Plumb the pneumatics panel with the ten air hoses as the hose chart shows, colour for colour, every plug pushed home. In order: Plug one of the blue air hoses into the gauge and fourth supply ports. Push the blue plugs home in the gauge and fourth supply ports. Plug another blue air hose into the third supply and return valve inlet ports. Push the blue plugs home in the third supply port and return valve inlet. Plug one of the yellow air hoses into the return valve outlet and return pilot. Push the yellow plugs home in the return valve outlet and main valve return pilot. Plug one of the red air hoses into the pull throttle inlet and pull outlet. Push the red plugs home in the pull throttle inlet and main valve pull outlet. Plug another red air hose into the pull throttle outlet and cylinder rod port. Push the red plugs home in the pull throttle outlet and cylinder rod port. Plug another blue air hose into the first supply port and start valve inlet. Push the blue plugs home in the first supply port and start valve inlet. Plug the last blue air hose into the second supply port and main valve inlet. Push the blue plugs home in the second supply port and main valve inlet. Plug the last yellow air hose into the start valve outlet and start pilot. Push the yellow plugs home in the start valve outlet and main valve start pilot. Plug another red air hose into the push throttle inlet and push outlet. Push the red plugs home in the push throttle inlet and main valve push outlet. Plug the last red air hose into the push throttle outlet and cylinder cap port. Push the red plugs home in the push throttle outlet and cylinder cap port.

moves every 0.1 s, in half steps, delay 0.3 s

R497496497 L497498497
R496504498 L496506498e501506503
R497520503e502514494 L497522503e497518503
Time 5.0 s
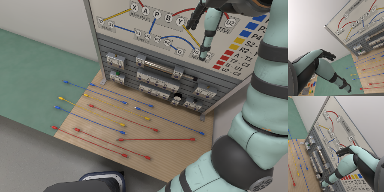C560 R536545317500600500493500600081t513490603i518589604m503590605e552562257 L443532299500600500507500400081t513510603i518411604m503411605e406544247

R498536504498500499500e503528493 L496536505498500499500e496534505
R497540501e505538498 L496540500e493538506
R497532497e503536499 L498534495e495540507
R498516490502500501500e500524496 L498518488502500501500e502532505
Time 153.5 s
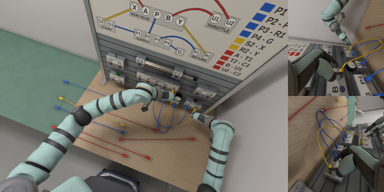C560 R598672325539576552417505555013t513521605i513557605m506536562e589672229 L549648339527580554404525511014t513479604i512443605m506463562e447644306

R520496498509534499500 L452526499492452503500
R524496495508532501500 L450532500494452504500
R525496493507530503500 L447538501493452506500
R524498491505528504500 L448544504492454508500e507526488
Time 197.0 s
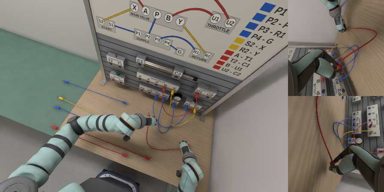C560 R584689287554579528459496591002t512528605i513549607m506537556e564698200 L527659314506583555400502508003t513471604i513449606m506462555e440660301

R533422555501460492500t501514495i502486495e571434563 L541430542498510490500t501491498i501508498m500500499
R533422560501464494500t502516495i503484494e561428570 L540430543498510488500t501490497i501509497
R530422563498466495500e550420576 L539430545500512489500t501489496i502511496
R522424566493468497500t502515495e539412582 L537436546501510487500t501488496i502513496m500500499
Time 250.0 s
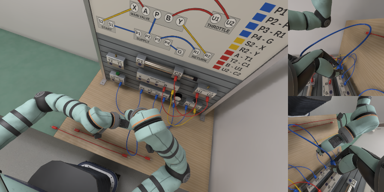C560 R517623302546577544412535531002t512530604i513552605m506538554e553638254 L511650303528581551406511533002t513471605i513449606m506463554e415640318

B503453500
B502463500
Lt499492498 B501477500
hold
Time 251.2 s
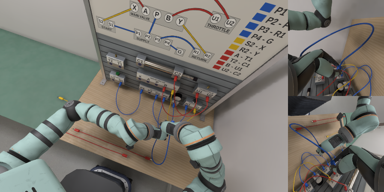C560 R544624293545577544411534532002t512530604i513552605m506538554e579638246 L538650295527581551406510533002t511471605i513449606m506463554e442640310

hold
hold
hold
hold
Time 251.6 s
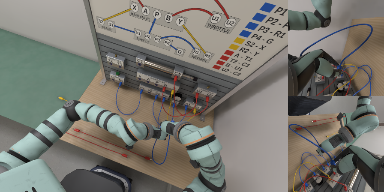C560 R543624294546577544411534532002t512530604i513552605m506538554e579638246 L537650296527581551406510533002t512471605i513449606m506463554e441640310

hold
hold
hold
hold
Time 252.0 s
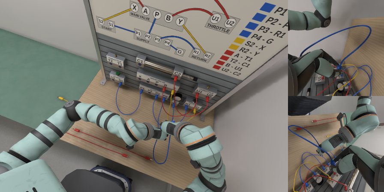C560 R543624294546577544411534532002t512530604i513552605m506538554e579638246 L537650296527581551406510533002t512471605i513449606m506463554e441640310

hold
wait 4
R493500512501502507500 L495496502
R485506529504502515500e481530520 L491498507501500503500
R477514553505502518500e468540530 L485500515500502504500
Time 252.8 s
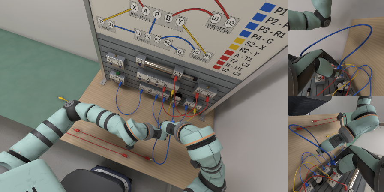C560 R543624294546577544411534532002t512530604i513552605m506538554e579638246 L537650296527581551406510533002t512471605i513449606m506463554e441640310

R470522574505504519500t501507498i501493498e454546541 L479500524500502504500t503492498
R465530585505502518500t501508498i501492498e447548542 L473502532
R466536588506502511500t501510497i501491497m500500499e446546540 L472506540499500502500
R469542587t502511497i502489497e434546541 L470510548
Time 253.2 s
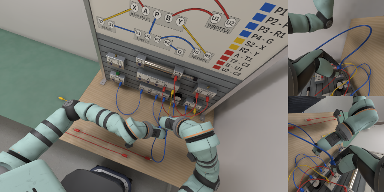C560 R539628305536582545409521534002t512530604i513552605m506538554e573645252 L535651299525582551406507534002t512471605i513449606m506463554e438639312

R471546583504500502500t502512496i502488496e421550542 L471518557499500502500t500491498
R475548578503498499500t502514495i502487495e416546538 L471526568
R479550574501498494500e420536533 L472532579
R486546564500500489500i502487496 L476538586501500498500t501490497i501509497
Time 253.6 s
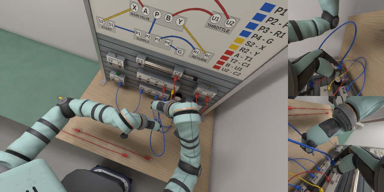C560 R533636323532583546408515536002t512530604i513551605m506538553e559654261 L530653308525582551406507534002t513471605i513449606m506463554e430642314

R492540553501498487500 L482544586t501489497i501511497
R498532545499498487500 L492548584502498496500t501487496i502512496m500500499
R501526538498498484500 L499552582t501486495i502513495
R505518533498498484500 L505556579502498496500t501485495i502515495
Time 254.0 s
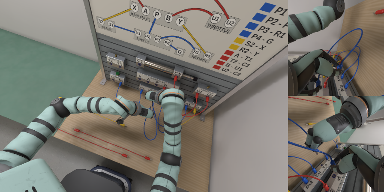C560 R530648340535581546408521534001t512531604i513551605m506538553e546659267 L524663329525583550406507535002t513471605i513449606m506463554e422648315

R507510529499498487500 L510554572t502483494i503516494
R506506522498498488500 L510542557501498498500
R503500512499498493500 L509528534m499500499
R501496503t501511496i502489496 L504512515t502484494
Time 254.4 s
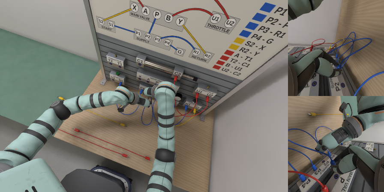C560 R532654349543578545410531532001t512531604i513551605m506538553e542657269 L525676348526582551406509533001t512470605i513449606m506463554e424652313

R501496498501500498500t501507498i501493498
Rt501505498i501494498 Lt502488496i500512496
Rm500500501 Lt502492497i499509497
Rt501506498 Lm500500501
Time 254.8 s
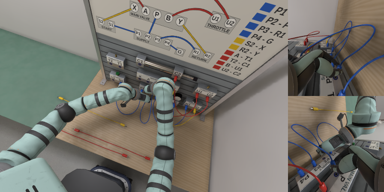C560 R532654351545577544411534531002t512531604i513551605m506538553e542655270 L526680353526582551406509533001t512470605i515449606m505463553e427653312

R499496497
L499496497501500498500m500500502
hold
hold
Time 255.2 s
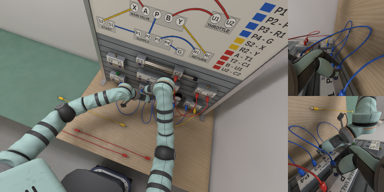C560 R532654351546577544411534531002t512530604i513552605m506538554e542655270 L526680353526582551406509533002t512471605i513449606m505463553e427653312

hold
hold
Lt500491498
R500496496 L502496496
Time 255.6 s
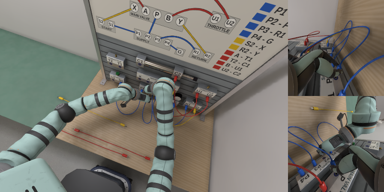C560 R532654351546577544411534531002t512530604i513552605m506538554e542655270 L527680353527581552406510533002t512471605i513449606m505463554e426653312

hold
hold
hold
hold
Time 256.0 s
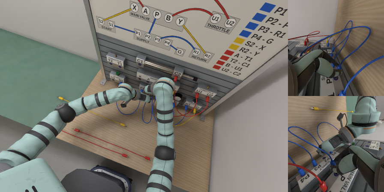C560 R533654351546577544411534531002t512530604i513552605m506538554e542655270 L527680353527581551406510533002t511471605i513449606m505463555e427653312

R500492504497504501500t501509498i501492498 L497494501495498502500t501488496i502511496
R502490510495508502500t501510497i501491497 L498492504492496503500i502512496m500500499
R502492510497506501500m499500499 L500492504t501487496
R503494508t501509497 L501496507
R501494507 L503496508
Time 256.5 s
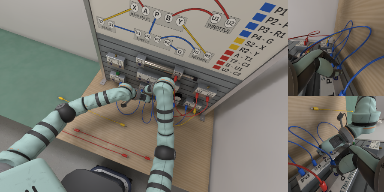C560 R533653352546578542412534533002t512530604i513552605m506538554e541653271 L527680353525583550406510532002t511471605i513450606m505463555e428652312

R502496505 L501496507
R502498505 L500496504
L500496504t502487496i502513496m500499499
R501496503 L500498504500498500500t502485495i502515495
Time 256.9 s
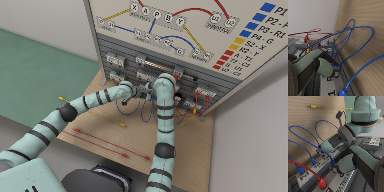C560 R534653354546579541412534534002t512530604i513552605m505538553e541651272 L528680355525584549405510531001t510470605i514450606m505463554e430651312

Lt501482494i502517494
R500498500t501510497i502490497 Lt501480493i502518493
Rt501512496i502488496 Lt502478491i503520491
Rt501514495i502486495 Lt502477490i503522490
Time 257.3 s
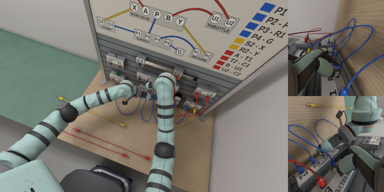C560 R534653355547578541412534534002t512530604i513551605m505538553e541650273 L528679356525584549405510531002t511470605i514450606m505462553e430651312

Rt501512496i501488496 Li504522490
Rt501514495i502486495
Rt502515494i503485494
Rt502518493i503483493
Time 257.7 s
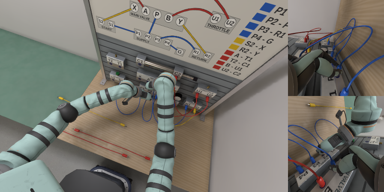C560 R534653355547578541412534534002t512530604i513551605m505538553e541650273 L528679356525584549405510530001t511470605i515451606m505462553e430651312

Rt502519493i503482493
Rt501513495i502487495
Rt501514495
Rt502517494i503484494
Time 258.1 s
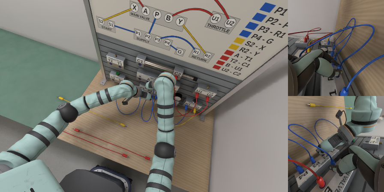C560 R534653355547578541412534534001t512531604i513551605m505538553e541650273 L528679356525584549405510530001t511470605i515451606m505462553e430651312

R503498503t502519493i503482493 L498498499
R505498509t502518493 L495500496
R505498509 L494500493
R505498509t501519492i502481492 L497498492t505482494i502517493
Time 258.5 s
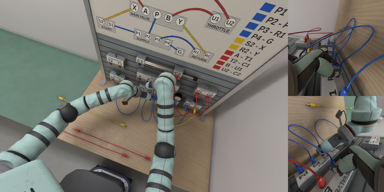C560 R534653355547578541412534534001t512531604i514551605m505538553e541650273 L528679356525584549405510530001t511470605i514451606m505462553e430651312

R502496505 Lt506489497i501511496
Lt507489497
hold
hold
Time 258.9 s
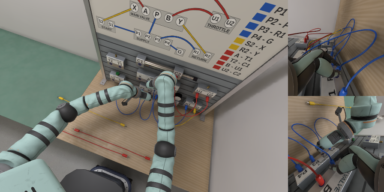C560 R535653357546579541412534534000t515531604i519551605m505538553e540648273 L527679355524584549405510530001t507469604i515451606m505462553e429651312

R501500498
Rt500519492i494480491
hold
hold
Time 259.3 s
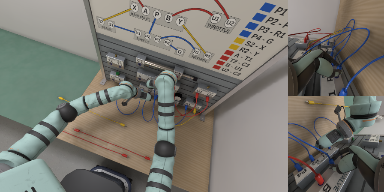C560 R535653357547578541412534534000t515531604i522550605m505538553e541648273 L527679355524584549405510530002t510470605i514450606m505462553e429651312

Rt502519492i495480491
hold
hold
Ri504481493 L498498499
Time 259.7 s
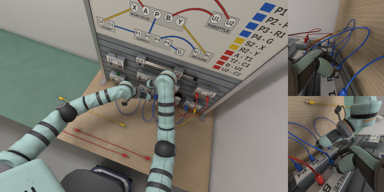C560 R535653357547578541412534534000t515531604i522550605m505538553e541648273 L527679355524584549405510530002t511471605i514450606m505462553e429651312

hold
hold
Rt501519492i498479491
hold
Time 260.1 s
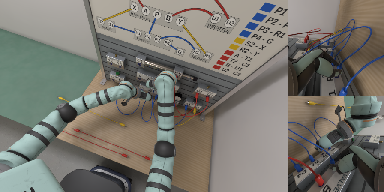C560 R535653357546578541412534534001t516531604i519551606m505538553e540648273 L527680355525584549405510530002t511471605i514450606m505462553e429651312

hold
Ri504481492
hold
hold
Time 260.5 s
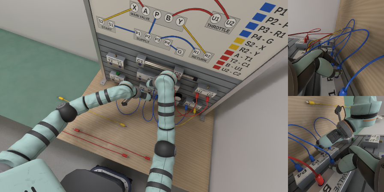C560 R535653357546579541412534534000t515532604i513552605m505538553e540648273 L527679354525584549405510530002t511471605i514450606m505462553e429651312

hold
Ri500480491
hold
L500498496504494500500
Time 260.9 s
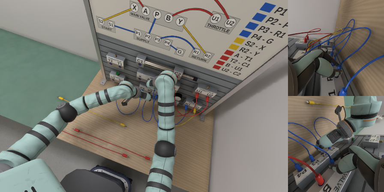C560 R535653357546579541412534534000t516532604i517552606m505538553e540648273 L527680355524584549405510530002t511471605i514450606m505462553e429651312

L501498494510484498500
Ri497479490 L502496496511486496500t502488497i501511497
hold
L500498500
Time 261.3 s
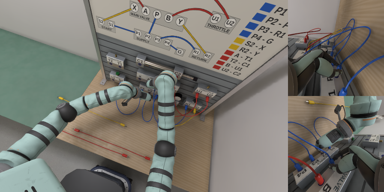C560 R535653357547578541412534534000t516531604i520551606m505538553e541648273 L527680354523582552404510527002t511471605i514450606m505462553e428652312

Ri500480491 Li501511496
Lt502489496
hold
Ri503481492
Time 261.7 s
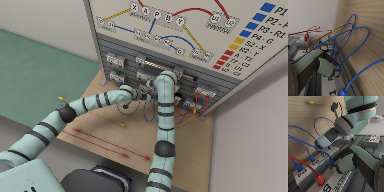C560 R535653357547578541412534534000t515532604i516551605m505538553e541648273 L527679355522580556403510523002t511470605i514449606m505462553e428653312

hold
hold
hold
hold
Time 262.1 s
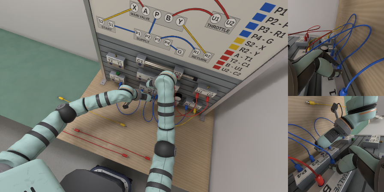C560 R535653357546579541412534534000t515532604i513552605m505538553e540648273 L527679355522580556403510523002t511470605i513450606m505462553e428653312

L501498498
hold
Rt501518492i504480492
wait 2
Rt500518493i499479491 L499498497
hold
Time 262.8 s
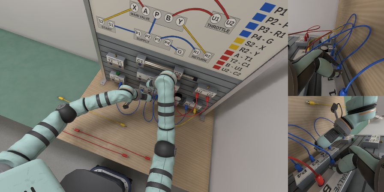C560 R535653357546579541412534534000t515532604i518552606m505538553e541648273 L528680355522580556403510523002t511470605i513450606m505462553e428653312

hold
Ri504480492
hold
hold
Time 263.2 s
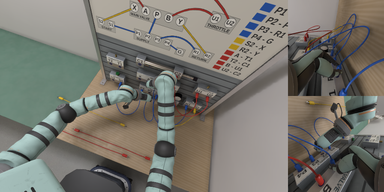C560 R535653357546579541412534534001t514531604i513551605m505538553e540648273 L527680355522580556403510523002t511470605i513450606m505462553e428653312

L500498500
L500498504t501488496i502512496
L500496504
L501496503
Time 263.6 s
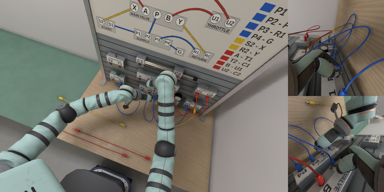C560 R535653357546579541412534534001t515531604i515552605m505538553e541648273 L528680355522580556403510523002t511470605i513450606m505462553e428653312

L501496503500498500500
hold
Lt502487496i502513495
Lt502485495i502515494
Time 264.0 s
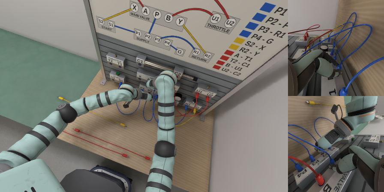C560 R535653357547578541412534534001t515531604i515552605m505538553e541648273 L528680356521580556403510523002t510470605i514450606m505462553e429652312

Lt502482494i502517493
L501498503i502518493
L502498510t502481493
L501498513
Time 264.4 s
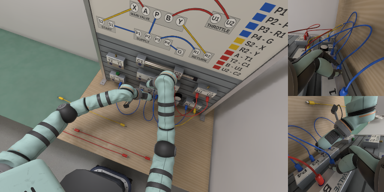C560 R535653357547579541412534534001t515531604i515552605m505538553e541648273 L528680356521580556403510522002t510470605i513450606m505462553e429652312

Rt499518492 L501498513
L501498509t502482494i503517494
hold
hold
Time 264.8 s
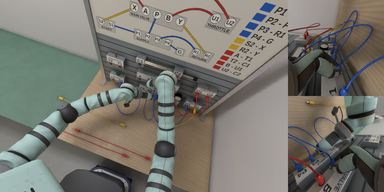C560 R535653357547578541412534534001t514532604i515552605m505538553e541648273 L529679358522580556403510523002t511471605i513451606m505462553e430651312

Lt500483494i503516494
hold
hold
hold
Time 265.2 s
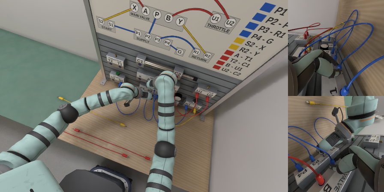C560 R535653357547578541412534534000t514532604i515552605m505538553e540648273 L529679358521580556403510523002t512471605i515451606m505462553e431651312

Li499515494
Rt500517493 Lt499484494i499514494
Rt500508497i500490497 L499500502t500492498i500507498
R500498500t500499500i500501500 L497500501t501500500i502500500
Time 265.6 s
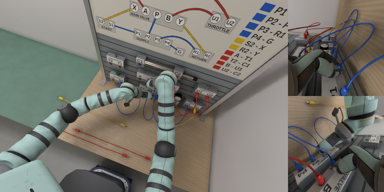C560 R535653357547578541412534534000t514532604i515552605m505538553e540648273 L529679358521580556403510522002t512471605i516451606m505462553e431651312

R496500489 L496500494500506500500t501501500i502499500
R487502475t500499500i501501500 L493502482497516501500t500501500i501499500
R485502469e494526493 L491500476495516502500t501502500i501498500
R487496475 L492494477497508501500t501503500i501497500
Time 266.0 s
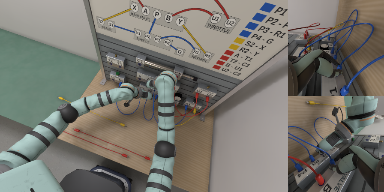C560 R535653356547578541412534534003t514530604i514554606m505538553e541649273 L528680358523580555404510524004t511472605i516449606m505462553e430652312

R492494483 L495494482t500503500
Rt500498500i499499500m500499504 Lt500501500i498499500m500501504
Rt499497500i498499500m500500505 Lt501500499m500502506
Rt499502500i498497500m500499509 Lt501493499i497505499m500501509
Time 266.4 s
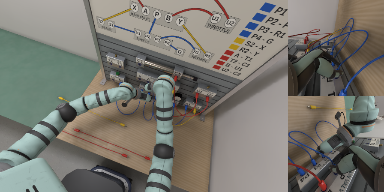C560 R533654352547578541412534534004t514529604i515554606m505538553e540654271 L527680354526581552405510531008t512475605i517446606m505462553e427652312

Rt499504500i499494500 Lt501492499i499508499
Ri500494500m500500504 Lt500494500
Rt500504500i501493500 Lt500496500i500505500m500500501
Rt500504500i501493499 Lt500496500i500505500
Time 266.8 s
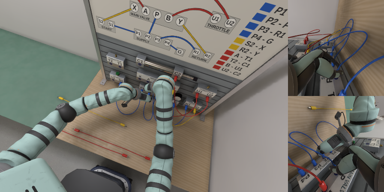C560 R533654352547578541412534534001t513530604i513551606m505536561e540654271 L527680354526582552405510531001t513470604i514450606m505463561e427652312

Rt500504500i501493498 Lt500495500i500505500
Rt500505500i501493498 Lt500494500i501506499
Rt500504500 Lt500493499i501507498
Rt500507497i501491497 L498498499i501505499
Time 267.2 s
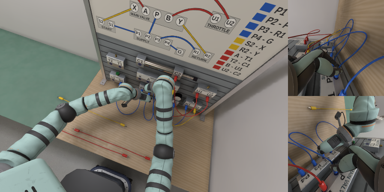C560 R533654352547578541412534534000t513533605i514546606m505537562e540653271 L527680353526582552405510531000t513467605i514455606m505463562e427652312

Rt502518493i504480492m500500498 Lt501484494i502515494m500500499
Rt503527487i506471485m500500497 Lt503475488i505524488m500500497
Rt503528486i506471484 Lt503470485i502528484
Rm500500497 Lt503467485m500500497
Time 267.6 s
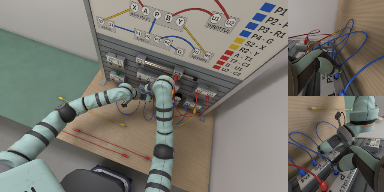C560 R533654352547578541412534534000t513534605i514543606m505537561e540653271 L527680354526582552405510531000t513467606i520458605m505463562e427652312

Rt504528486 Lt504471487i503525485m500500497
Rm500500497 Lt506469486i505528484
Lt506469485m500500497
Rm500500497
